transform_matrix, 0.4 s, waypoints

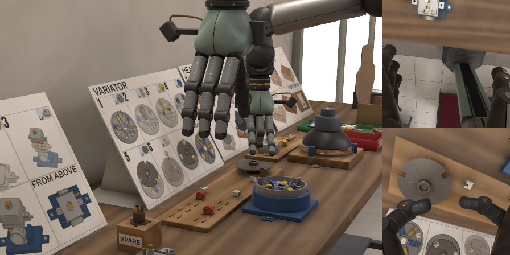R 580 -380 950, -1 3 -100, -44 90 4, 35, tips 0 -28 129, 23 99 132, 0 24 131, -23 102 129. L 414 254 1152, 0 0 -100, 0 -100 0, 126, tips 0 76 145, 23 -74 147, 0 -74 147, -23 -74 147. Base. Camera 110 1018 1309, 41 -89 -21, -91 -42 0
right matrix: -0.898 -0.439 -0.013 0.580 -0.439 0.898 0.033 -0.380 -0.003 0.036 -0.999 0.950; gripper: 0.035; thumb: 0.000 -0.028 0.129; index: 0.023 0.099 0.132; middle: 0.000 0.024 0.131; ring: -0.023 0.102 0.129
left matrix: 1.000 0.001 -0.001 0.414 0.001 -1.000 0.000 0.254 -0.001 0.000 -1.000 1.152; gripper: 0.126; thumb: 0.000 0.076 0.145; index: 0.023 -0.074 0.147; middle: 0.000 -0.074 0.147; ring: -0.023 -0.074 0.147
base: 0.000 0.000 0.000

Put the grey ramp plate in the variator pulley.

right matrix: -0.950 -0.313 -0.002 0.599 -0.313 0.949 0.027 -0.416 -0.006 0.027 -1.000 0.932; gripper: 0.032; thumb: 0.000 -0.026 0.128; index: 0.023 0.103 0.129; middle: 0.000 0.024 0.130; ring: -0.023 0.103 0.129
left matrix: 1.000 0.001 -0.001 0.414 0.001 -1.000 -0.001 0.253 -0.001 0.001 -1.000 1.152
